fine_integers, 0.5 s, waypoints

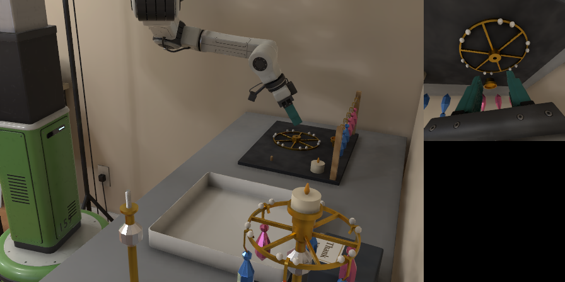R 670 318 898, 51 14 -85, -28 96 0, 45. Base. Camera 759 -1019 1367, -24 89 -39, 96 27 1
67011,31799,89813,-3633,25660,1015,4527,0,0,0

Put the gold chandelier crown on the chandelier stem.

68620,32988,84689,-4947,25172,1425,4527,0,2,3
